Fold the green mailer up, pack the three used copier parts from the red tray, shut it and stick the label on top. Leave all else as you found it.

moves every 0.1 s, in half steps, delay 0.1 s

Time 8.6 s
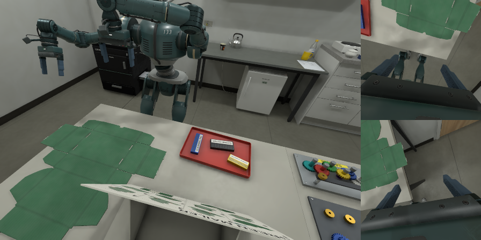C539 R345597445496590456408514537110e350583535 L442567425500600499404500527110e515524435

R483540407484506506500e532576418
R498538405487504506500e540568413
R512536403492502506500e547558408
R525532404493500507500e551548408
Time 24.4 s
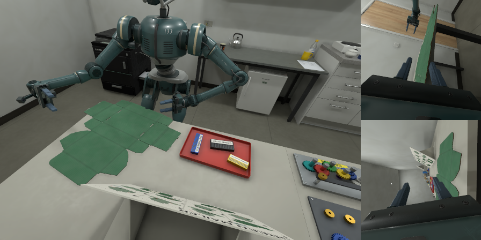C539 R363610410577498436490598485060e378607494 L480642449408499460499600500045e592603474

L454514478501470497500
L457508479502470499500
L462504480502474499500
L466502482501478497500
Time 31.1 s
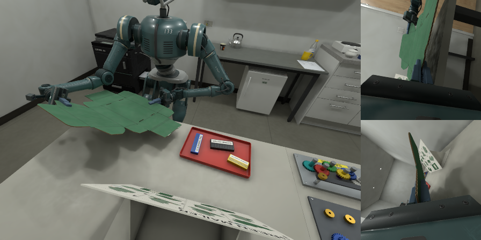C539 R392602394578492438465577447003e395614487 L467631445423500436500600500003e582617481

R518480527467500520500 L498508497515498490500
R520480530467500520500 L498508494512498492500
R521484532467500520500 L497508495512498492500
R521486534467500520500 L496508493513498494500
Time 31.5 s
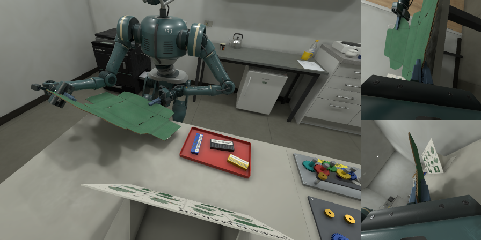C539 R397598401580490440454553429003e398618491 L466633445424512436507599510003e582616480

R522488536469500518500 L496508493513498494500
R525492536469500518500 L497510492510498493500
R526494538469500518500 L497510495512498492500
R525498541467500520500 L497510495512500492500
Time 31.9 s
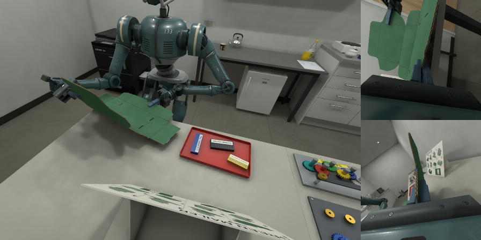C539 R402596409581489443448529420003e402623496 L465635444425520438512598518003e581616477

R525502541467500520500 L498508497513500494500
R526506543469498518500 L498510497513498494500
R526506543467498520500 L498510497513498491500
R527508544467500520500 L498508497513500491500
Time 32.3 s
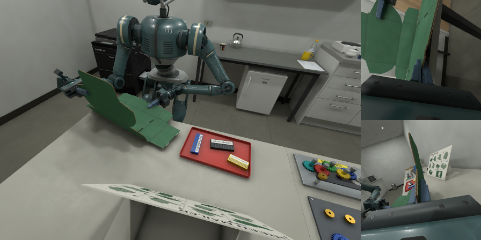C539 R407597416583488446446506416003e406628502 L465636443426528439516596525003e580615474

R527508544467500520500 L498506497512500492500
R529508546467500520500 L499504498510500493500
R529510546467500520500 L499502498510500493500
R529514546467500520500 L499502498510500493500
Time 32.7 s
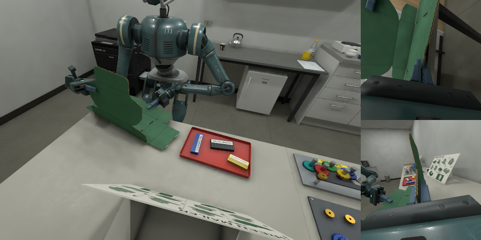C539 R414600427585488448447475419003e411632510 L464637442427536442520593532003e579614471

R527516544467500520500 L499504496510500493500
R527520544467500520500 L498504497510500493500
R526524543467498520500 L498502497510498493500
R526528543468498521500 L499502498510498493500
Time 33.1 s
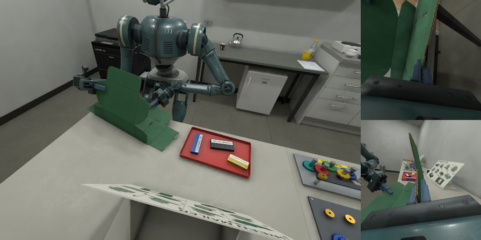C539 R419603435586489451452453426003e417635518 L464637442428541444524590536003e578613468

R524536539468500521500 L499502496510500493500
R523542538468500521500 L499504496510500493500
R521548534470500520500 L498504497510500493500
R518554531472500519500 L498504497510500493500
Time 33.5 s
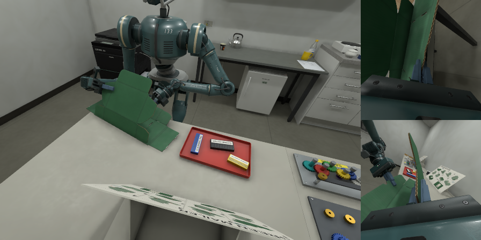C539 R426611445588490454462427443003e422637526 L463637441431548446527587542003e576612465

R514552524478500517500e500504543 L501502497512500492500
R499526503499500503500e482502524 L501500497513500491500
R484498480522500490500e477500494 L501498497517502489500
R474482465534500482500 L501498497518502488500
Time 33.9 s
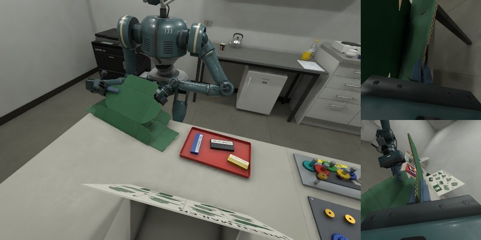C539 R426612445589490455463427443003e421637530 L463637440434555450531582549003e574611461

R472480461535502481500 L502498499520502487500
R470482460536502478500 L502500499520502487500e489480469
R470486460536502478500 L502500499518502488500
R470488460537502480500 L501500497518502488500
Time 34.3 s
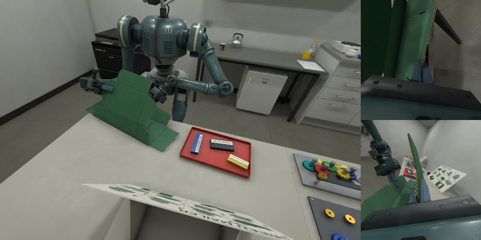C539 R422606439587488453455444431003e416636523 L462636439437564456536574556003e571608455

R469492458537500480500 L501498497520502487500
R468494456535500481500 L501496497520502487500
R468498456535500481500 L501498497522500485500
R469500454537502480500 L499498496525500483500
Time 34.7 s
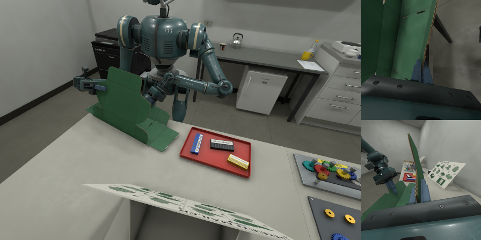C539 R417602431586487450449467421003e411634516 L462635438442574465542564565003e567605450

R469504454537502480500 L498498494528500481500e473474463
R469506454537500480500 L497498492528500481500
R469510454537500480500 L497498492527500479500
R469514454537500480500 L497496492527500479500
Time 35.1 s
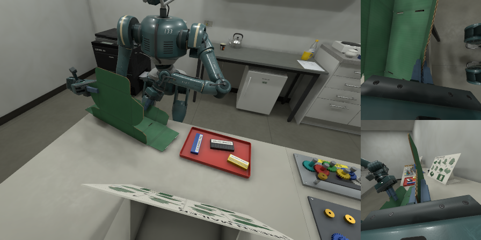C539 R411600422584486447446493416003e406631510 L461634437452585480548545575003e561600443

R470516452535500481500 L496496491527500479500
R470520452535500481500 L494498492528500481500
R473522456534498482500 L494498492527500482500
R482520473524498489500 L497498495515500487500
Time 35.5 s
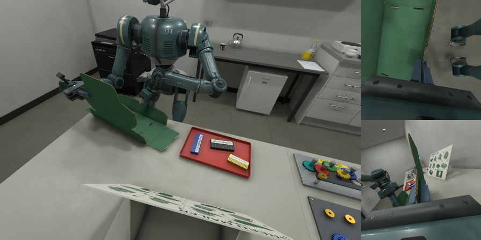C539 R404601412582486444447520417003e402627503 L460633435464593499553521582003e553597439

R493516490514500495500
hold
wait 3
R500500500499500498500
hold
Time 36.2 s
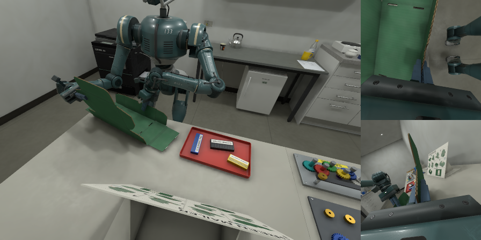C539 R403601411581486444447522418003e401626502 L460633435464593499553521582003e552597438

hold
hold
R499502498502500499540 L498500497510500493500
R499502498502500499540 L494500492520500487500
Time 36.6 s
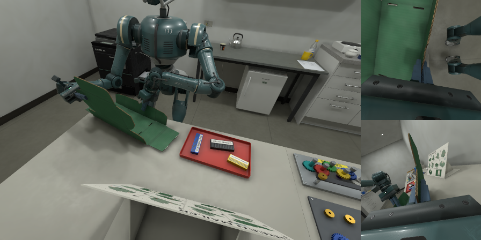C539 R403601411581486444447522418004e401626502 L460633435466594502553518583003e551597438

R500500500500500500540 L493500490525500483500
R500500500500500500540 L494500492522500483500
R500500500500500500540 L498504497514500488500
R494502502503500501540 L499508498
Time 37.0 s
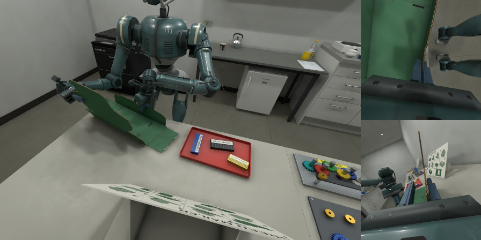C539 R403601411581486444447522418045e401626502 L458634433475595517554500584003e544595436

R462512523506500501540
R425522543506500501540
R408526553505498504540
R415522553504498509533
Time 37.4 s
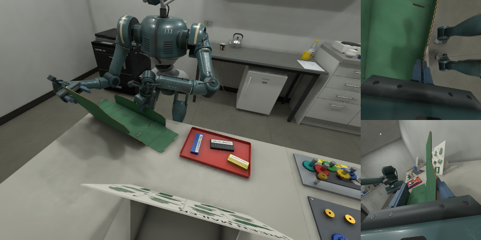C539 R388605420582490444447524419080e394625506 L458634433475595516554500584003e544595436

R441520545506498520500
R469522536510496529500
R487522528512494535500
R494522523513496537500
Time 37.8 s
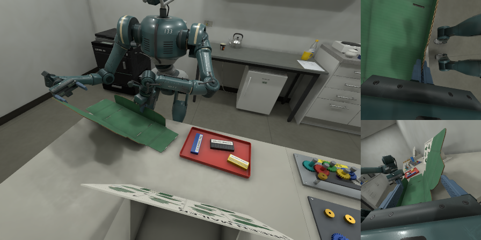C539 R382609427583509446445519419100e385622512 L458634433475595516554500584003e544595436

R499522520515496536500
R502522521513496534500
R503520519512494535500
R502520518512494535500
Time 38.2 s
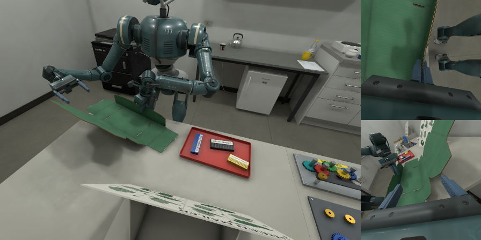C539 R382614432578539451444511418100e380620516 L458634433475595516554500584003e544596436

R501520519513496537500
R501520519515496536500e462478530
R501518519513496534500e461474528
R499518520512496535500
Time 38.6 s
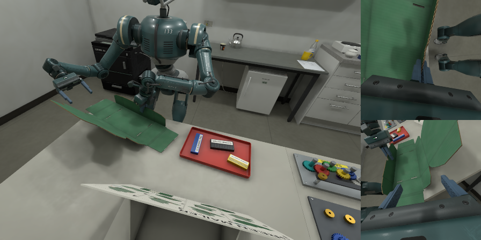C539 R382618436566562458444505418100e373616521 L458634433475595516554500584003e544596436

R499518520512494535500
R499516520512494533500
R501510512509498520500
R499504503503500508500
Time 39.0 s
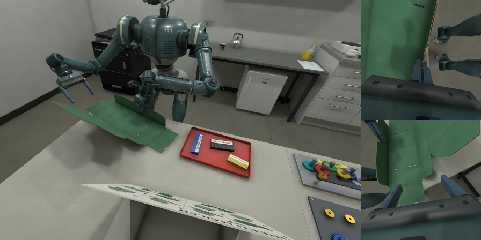C539 R382621439554577465445500416100e370613523 L458634433475595516554500584003e544595436

hold
hold
R504534488508500512500 L501508502
R512566475516500523500 L501514502
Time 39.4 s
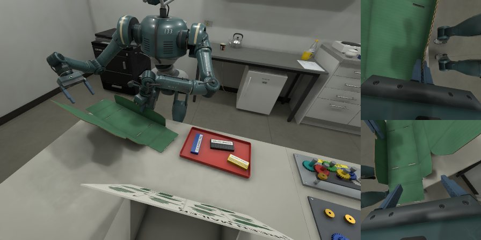C539 R383626437549581468445500416100e370613523 L458635433475595516554500584003e544596436

R529568464515500522500 L500514500
R544550465507502514500
R555536475
R560524489501500502500
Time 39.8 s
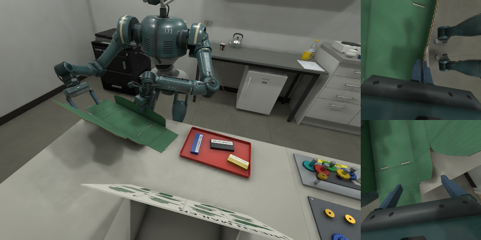C539 R391636432542587472445500417100e374615517 L458635433475595516554500584003e544596436

R556512518
R549504544
R551504557e512522550
R555502552e515522543 L500508500
